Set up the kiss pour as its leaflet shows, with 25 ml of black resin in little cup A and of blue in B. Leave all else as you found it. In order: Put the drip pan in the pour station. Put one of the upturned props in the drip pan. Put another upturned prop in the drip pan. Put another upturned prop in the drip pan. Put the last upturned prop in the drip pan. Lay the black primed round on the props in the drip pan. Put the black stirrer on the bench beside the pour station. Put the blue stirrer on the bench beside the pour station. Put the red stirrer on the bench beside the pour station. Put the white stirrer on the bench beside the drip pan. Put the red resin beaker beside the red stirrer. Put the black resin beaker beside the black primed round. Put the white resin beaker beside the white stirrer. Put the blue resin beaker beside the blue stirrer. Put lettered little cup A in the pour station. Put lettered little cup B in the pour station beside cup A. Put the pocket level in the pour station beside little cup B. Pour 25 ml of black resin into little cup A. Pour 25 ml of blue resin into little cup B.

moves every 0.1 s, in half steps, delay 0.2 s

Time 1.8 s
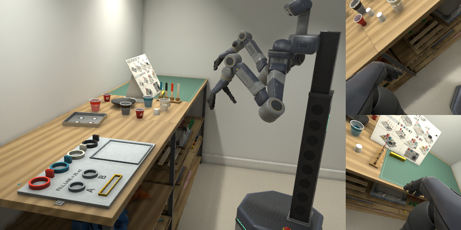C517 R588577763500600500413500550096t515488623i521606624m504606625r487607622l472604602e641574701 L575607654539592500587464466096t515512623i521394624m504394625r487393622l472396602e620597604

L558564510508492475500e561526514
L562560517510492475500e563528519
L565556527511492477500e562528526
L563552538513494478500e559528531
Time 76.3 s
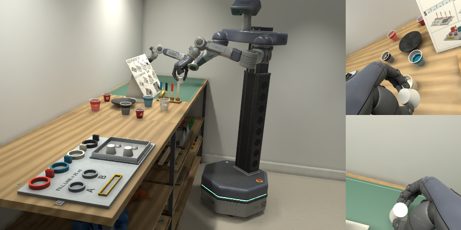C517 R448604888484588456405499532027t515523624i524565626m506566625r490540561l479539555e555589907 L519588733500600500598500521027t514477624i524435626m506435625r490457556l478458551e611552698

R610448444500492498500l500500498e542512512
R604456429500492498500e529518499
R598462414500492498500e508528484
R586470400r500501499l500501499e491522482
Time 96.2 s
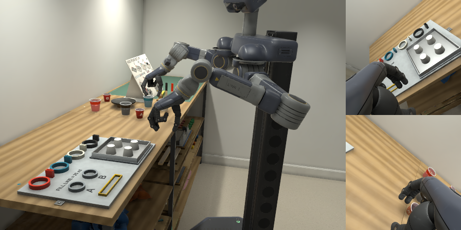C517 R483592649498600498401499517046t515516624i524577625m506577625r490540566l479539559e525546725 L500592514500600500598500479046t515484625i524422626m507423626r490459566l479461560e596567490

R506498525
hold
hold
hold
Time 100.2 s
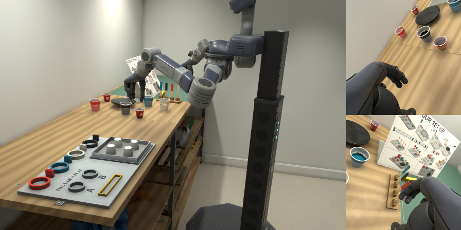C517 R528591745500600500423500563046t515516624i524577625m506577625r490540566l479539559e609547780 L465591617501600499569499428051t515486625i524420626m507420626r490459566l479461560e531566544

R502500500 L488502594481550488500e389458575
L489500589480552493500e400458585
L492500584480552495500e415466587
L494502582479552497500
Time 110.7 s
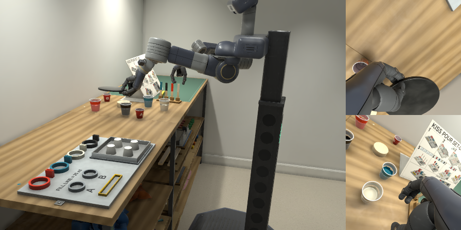C517 R513591713500600500413500550046t515516624i524577625m506577625r490540566l479539559e585547760 L440587646406527523477404518000t519435610i522420627m504420625r490459566l479461560e494533567

B497509513
B496520526
B492534544
B489541553
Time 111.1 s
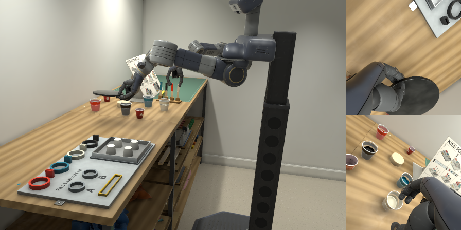C517 R510592705500600499411500546046t515516624i524577625m506577625r490540566l479539559e582547755 L441587634405527518476404517000t519435610i522420627m504420625r490459566l479461560e497533560

B489541552
B492533540
L507494521 B496518522
B499508511
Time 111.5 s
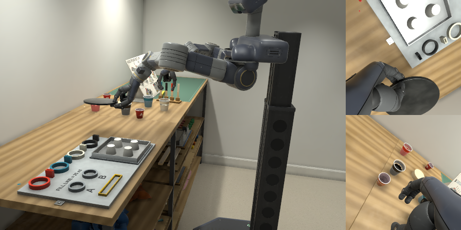C517 R498591667500600501405500530046t515516624i524577625m506577625r490540566l479539559e559547730 L441587585404527502473404512000t519435610i522420627m504420625r490459566l479461560e510533522

B500514519
B499529537
B498541551
B498544554
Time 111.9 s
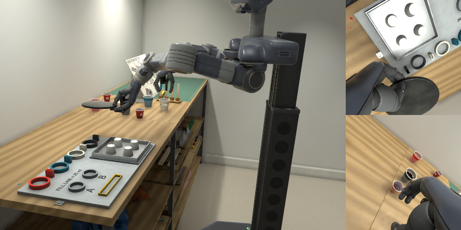C517 R496592663500600499404501527046t515516624i524577625m506577625r490540566l479539559e556547725 L443586579404527498473405513000t519435610i522420627m504420625r490459566l479461560e513533516

B498539546
B499525529
B500510513
B501509514
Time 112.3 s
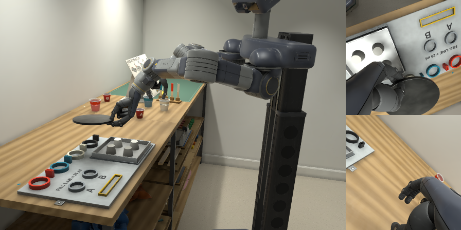C517 R488591619500600501400500510046t515516624i524577625m506577625r490540566l479539559e535547695 L449588528405527482471404506000t519435610i522420627m504420625r490459566l479461560e529533481

B504522529
B506536546
B506542554
B506541551
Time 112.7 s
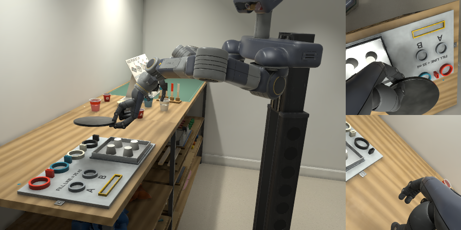C517 R485592612500600498400500503046t515516624i524577625m506577625r490540566l479539559e525547680 L452586518407526475471405507000t519435610i522420627m504420625r490459566l479461560e537533467

B505531538
B502515519
hold
hold
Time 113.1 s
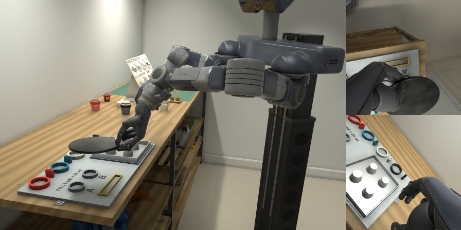C517 R483591572500600501401500489046t515516624i524577625m506577625r490540566l479539559e514547657 L463588475411527463471404500000t519435610i522420627m504420625r490459566l479461560e551533447

hold
hold
hold
hold
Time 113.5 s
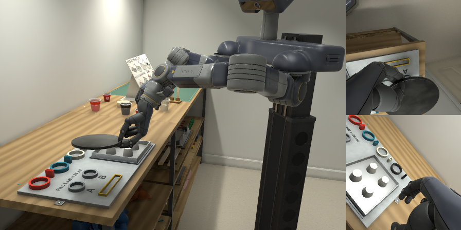C517 R482592578500600499401500490046t515516624i524577625m506577625r490540566l479539559e514547658 L463586481411527463471404502000t519435610i522420627m504420625r490459566l479461560e550533448

hold
hold
hold
R501498520500496500500 L505506528500502500500
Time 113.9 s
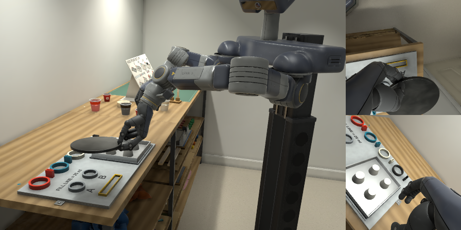C517 R482592575500600500401500489046t515516624i524577625m506577625r490540566l479539559e514547658 L463587478411527463471404501000t519435610i522420627m504420625r490459566l479461560e551533447

R502498543500490500500 L510514557502504500500
R502498565500484500500 L515516587502506501500
R502498582500478502500e606530568 L517514603502508501500e457506542
R503498586500474502500e616532562 L519516609502510501500e454506548
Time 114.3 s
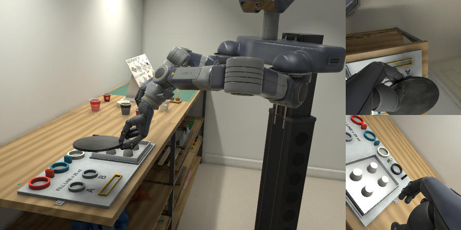C517 R482592582501600500401501484046t515516624i524577625m506577625r490540566l479539559e524550666 L464589487410528465470405501000t519435610i522420627m504420625r490459566l479461560e545535452

R502498582500474500500e610536545 L518514607502512501500e455508552
R500500568500480500500e585530526 L517514603504512499500
R500500551500488500500 L517516603504512499500
R500498527500494500500 L515520603504514501500
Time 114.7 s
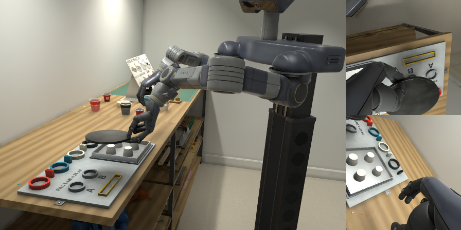C517 R482591599500600500405500469046t515516624i524577625m506577625r490540566l479539559e543556676 L467592508408527472471404502000t519435610i522420627m504420625r490459566l479461560e538535460

R502498508 L515522603504516501500
L516528599506516500500
L517536593506516500500e474524560
L515544568504514501500
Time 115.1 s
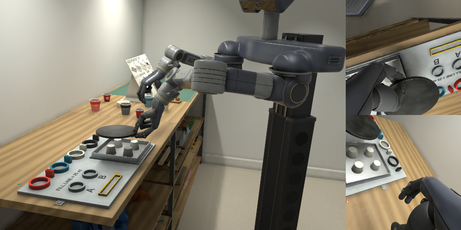C517 R482592606500600499407500463046t515516624i524577625m506577625r490540566l479539559e552559677 L470598535405528484471404502000t519435610i522420627m504420625r490459566l479461560e527541477

L511546543504510501500
L507530519502506500500
L503508505
hold
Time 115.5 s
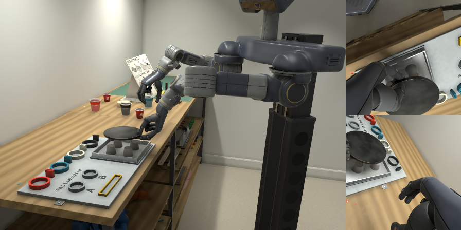C517 R482592606500600499407500463046t515516624i524577625m506577625r490540566l479539559e552559677 L472607549404529493471404501000t519435610i522420627m504420625r490459566l479461560e524547484

hold
hold
hold
R503498497
R503498495
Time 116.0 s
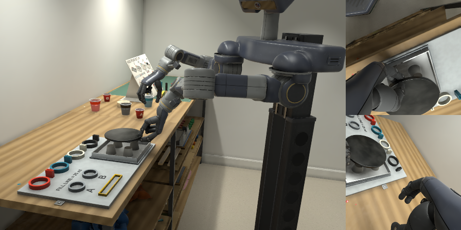C517 R482592606500600500407500463046t515516624i524577625m506577625r490540566l479539559e552559677 L472608549405529494471404502000t519435610i522420627m504420625r490459566l479461560e524547484

L503498497
hold
L501498498
hold
L501504498500500498500
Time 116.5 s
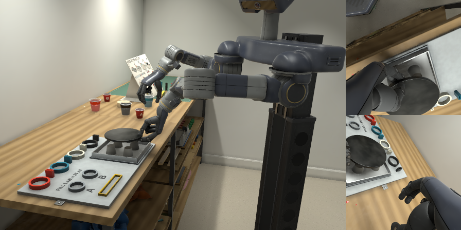C517 R482592605500600500407500463046t515516624i524577625m506577625r490540566l479539559e551559677 L472608549405529494471404502000t519435610i522420627m504420625r490459566l479461560e524547484

L503514497500498490500
L503518497499498488500
L502518500500500492500
L502516500501500496500
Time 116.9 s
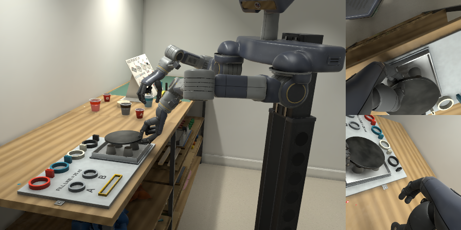C517 R482592605500600500407500463046t515516624i524577625m506577625r490540566l479539559e551559677 L472610548406535493465406502000t519435610i522420627m504420625r490459566l479461560e524548484

L503516497500500498500
L503512497
L502504500
hold
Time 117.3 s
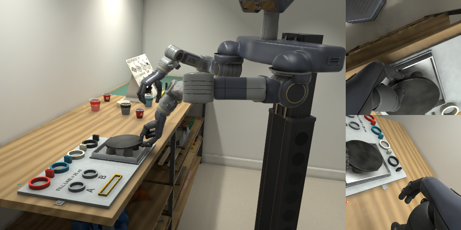C517 R482592605500600500407500463046t515516624i524577625m506577625r490540566l479539559e551559677 L472614548407537493463407502000t519435610i522420627m504420625r490459566l479461560e524550485

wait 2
Lt497510507i499494499m500497500
Lt496521510i498494498m500494500
Lt496522510i497494498m500492500
Lt495526510i499496499m500491500
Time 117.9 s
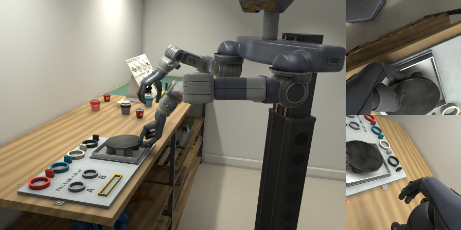C517 R482592605500600500407500463046t515516624i524577625m506577625r490540566l479539559e551559677 L472614548407537493463407502008t517441614i521417627m504419625r490459566l479461560e524550485

Lt494530508i501501500
Lt494531505i502503500
Lt495530502m500494500
Lt496521499m500495500
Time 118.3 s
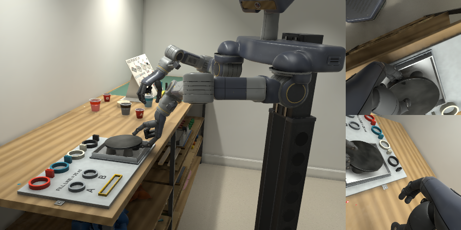C517 R482592605500600500407500463046t515516624i524577625m506577625r490540566l479539559e551559677 L472614548407536493463407502045t511476625i521415626m504417625r490459566l479461560e524550485

Lt498513499i500501500m500496500
Lm500498500
Lm500499501
hold
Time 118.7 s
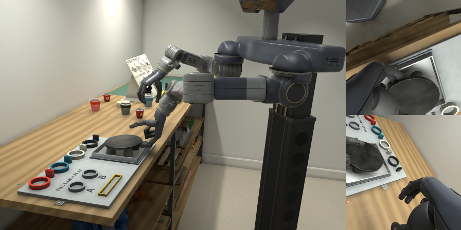C517 R482592605500600500407500463046t515516624i524577625m506577625r490540566l479539559e551559677 L472614548407536493463407502065t507497625i521417625m504417625r490459566l479461560e524550485

L503502497500500498500m499499501
L501504498502504491500m499499500
L497504497504506484500m499499499
L495506497505510478500m500497498
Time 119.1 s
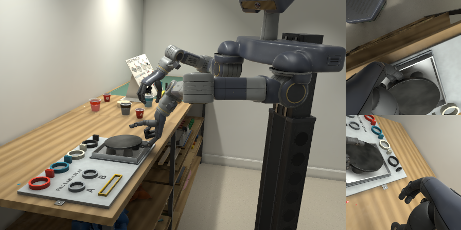C517 R482592605500600500407500463046t515516624i524577625m506577625r490540566l479539559e551559677 L472614548408538493462408502064t507497625i521417626m504419626r490459566l479461560e524550485

L493508496505512472500m501496498e502502493
L493508496504508468500m502493499
L493508498502506467500m502490500
L494510500500504465500m502489502
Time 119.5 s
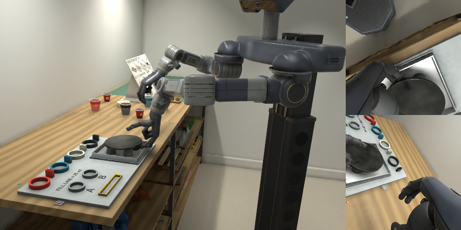C517 R482591605500600500407500463046t515516624i524577625m506577625r490540566l479539559e551559677 L470616548418557502443418502064t507497625i521417626m504420623r490459566l479461560e525551483

L495508497498502466500m502490502
L505504495499500469500m501491502
L513500495499500471500m500493501
L519494493498500476500m498494501
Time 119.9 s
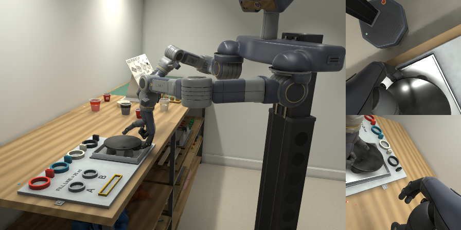C517 R482592606500600500407500463046t515516624i524577625m506577625r490540566l479539559e551559677 L469618548434575503425434502065t507497625i521417626m506417625r490459566l479461560e523554488

L523488494498500482500m497495501
L519476495498502484500m496502500
L514464497500502482500t500501500m498506499
L507450496499500480500t499504500m501505499e497474528
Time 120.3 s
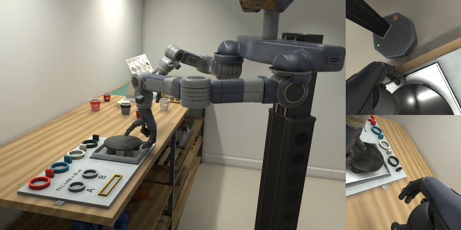C517 R482591605500600500407500463046t515516624i524577625m506577625r490540566l479539559e551559677 L473616547447585502415447503068t507497625i521417626m503412626r490459566l479461560e523553491

L503444497499500480500t499506499
L504462499499500486500
Lt500504499
hold
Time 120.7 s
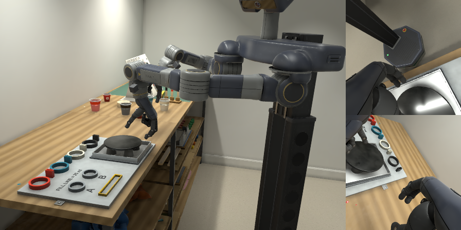C517 R482592605500600500407500463046t515516624i524577625m506577625r490540566l479539559e551559677 L474607547459591502409459504070t506502624i521417626m503417625r490459566l479461560e522549495

hold
hold
hold
L501502498
hold
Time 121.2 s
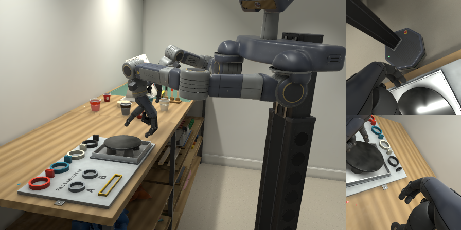C517 R482592605500600500407500463046t515516624i524577625m506577625r490540566l479539559e551559677 L474606547460592501408460504072t506505624i521417626m504417625r490459566l479461560e522549496

hold
hold
L507476488501482496500t509492501i503501500m503501500
L513456476501464489500t509489501
L517456459501452487500t507489500
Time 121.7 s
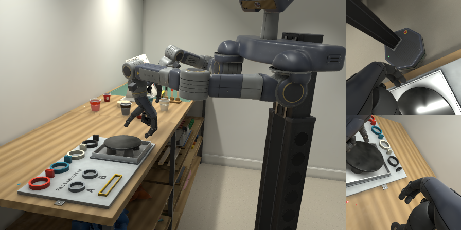C517 R482592605500600500407500463046t515516624i524577625m506577625r490540566l479539559e551559677 L474606546460592501408460503072t507504624i521417626m504417625r490459566l479461560e522549496

L521466443502444485500t502490500e508492451
L524474430505442486500t501495500i499504499m500504499l500499499e514498431
L526478421507442486500t500498500i499500500m499500500l500499500e524504416
L529482417509442487500t500493500i500503500m500503500l500500499e529506410
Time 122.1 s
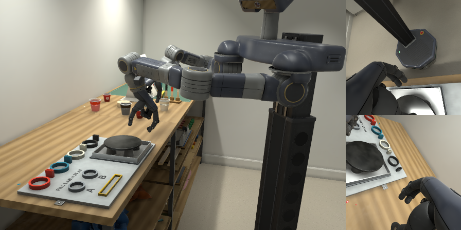C517 R482592605500600499407500463046t515516624i524577625m506577625r490540566l479539559e551559677 L477599538470595490409469472059t515492624i524418626m507418625r490459566l479461560e523547489

L530484414509442487500t500499500i500498501m500498501l500500501e542510405
L533488409510444489500i500499500e549514405
L534490405512444489500i500498500m500498500e563516404
L535490401512442491500e577516404
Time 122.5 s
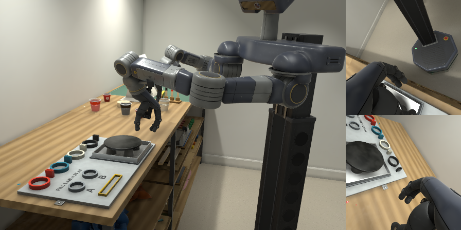C517 R482591605500600500407500463046t515516624i524577625m506577625r490540566l479539559e551559677 L484594518487598486432481430052t515487625i524419626m506419625r490459566l479461559e533549463

L537492394513442493500e588518408
L540492387515444494500e597520416
L542494387514446497500e601518427
L535498403510458498500
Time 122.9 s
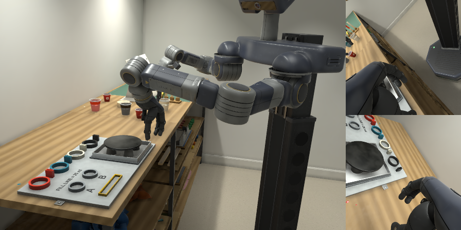C517 R482591605500600500407500463046t515516624i524577625m506577625r490540566l479539559e551559677 L492592495498600493468492406055t515489625i523418625m506418625r490459566l479461560e553553443

L527498427508472498500
L515498461504486499500
hold
hold
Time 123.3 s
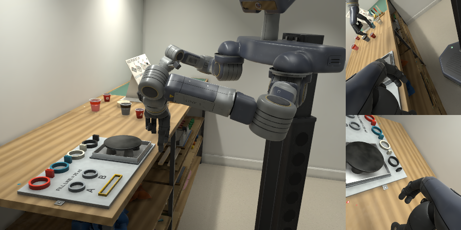C517 R482591605500600500407500463046t515516624i524577625m506577625r490540566l479539559e551559677 L499592478500600500494500400056t515489625i524418625m506418625r490459566l479461560e566556435

hold
hold
hold
hold
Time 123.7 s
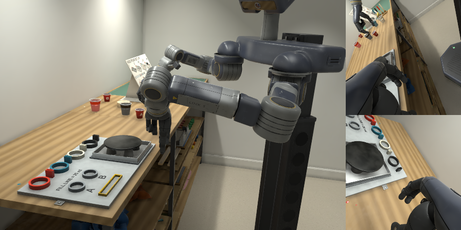C517 R482591605500600500407500463046t515516624i524577625m506577625r490540566l479539559e551559677 L499592476500600500496500400056t515489625i524418625m506418625r490459566l479461560e567556435

L502498501
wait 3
B499496497
B496485486
B492471473
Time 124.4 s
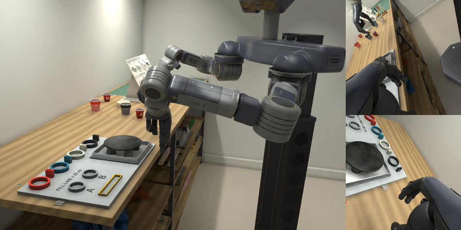C517 R482591605500600500407500463046t515516624i524577625m506577625r490540566l479539559e551559677 L499592477500600500496500400056t515489625i524418625m506418625r490459566l479461560e567556435

B487458461
R500502518498500500500 B485451455
B485451455
R504498499 B487457461
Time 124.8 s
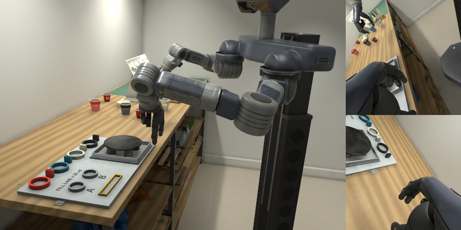C517 R488592636500600500404500474046t515516624i524577625m506577625r490540566l479539559e566559700 L491592506500600500485500401056t515489625i524418625m506418625r490459566l479461560e553556457

B491468471
B495484485
B498493492
B499486486
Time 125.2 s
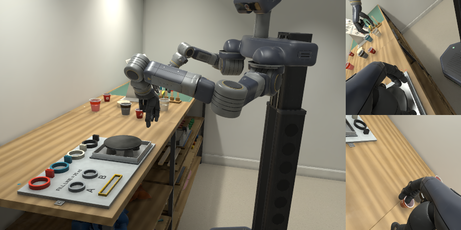C517 R495592662500600499402500482046t515516624i524577625m506577625r490540566l479539559e577559716 L487591532500600499476499403056t515489625i524418625m506418625r490459566l479461560e545556475

B498471472
B497457461
B496450455
B495450455
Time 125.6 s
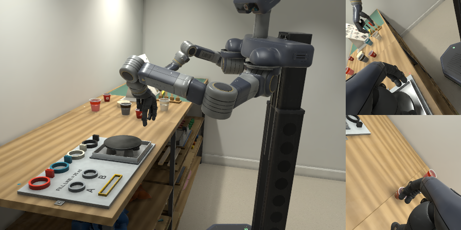C517 R501591678500600501401500490046t515516624i524577625m506577625r490540566l479539559e588559730 L482592549501600501469501405056t515489625i524418625m506418625r490459566l479461560e536556492

B495456460
B497468471
B499483484
B500492492
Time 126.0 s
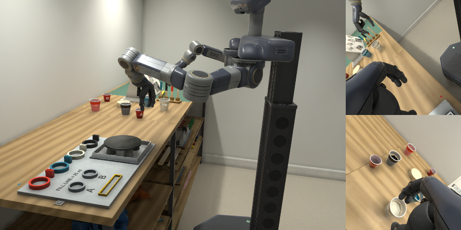C517 R512592710500600499400500501046t515516624i524577625m506577625r490540566l479539559e602559747 L479591585500600499458499409056t515489625i524418625m506418625r490459566l479461560e527556516

R498498490 B502486486
B504472472
B505458460
B505450454
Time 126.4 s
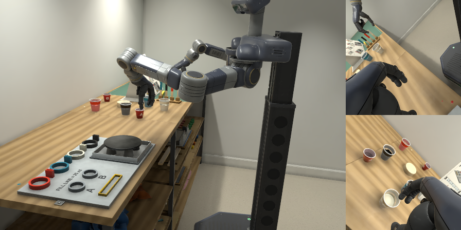C517 R517591719500600501400500507046t515516624i524577625m506577625r490540566l479539559e611559757 L477593596500600501453501412056t515489625i524418625m506418625r490459566l479461560e520556532

B505450454
B504457460
B503470471
B502485486
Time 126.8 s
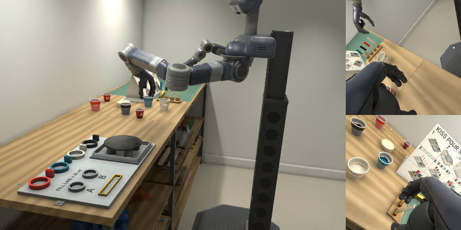C517 R531592753500600499402500519046t515516624i524577625m506577625r490540566l479539559e626559772 L476592636500600499442499418056t515489625i524418625m506418625r490459566l479461560e511556558

B502492492
B506484484
B511469469
B514456458
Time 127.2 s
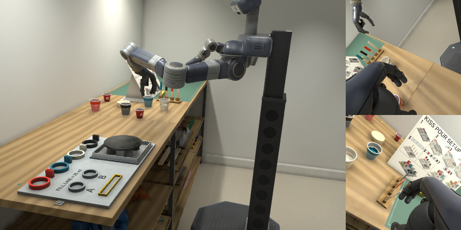C517 R537591761500600500403500524046t515516624i524577625m506577625r490540566l479539559e634559781 L476592646500600500439500421056t515489625i524418625m506418625r490459566l479461560e508556573

B515450454
B515452456
B513461463
B509474475
